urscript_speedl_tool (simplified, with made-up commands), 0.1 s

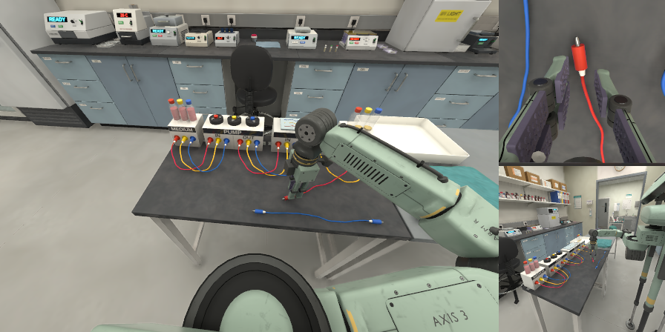R 147 462 320, -1 100 0, -15 0 99, 24. Base. Head 5 47. Camera 509, 0 73 68, 100 0 0

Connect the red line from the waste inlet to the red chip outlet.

speedl(in_tool([-0.004, -0.001, 0.031, 0.00, 0.00, -0.23]), a=5)
rq_move(203)
set_base([0.000, 0.000, 0.00])
set_head([0.00, 0.00])
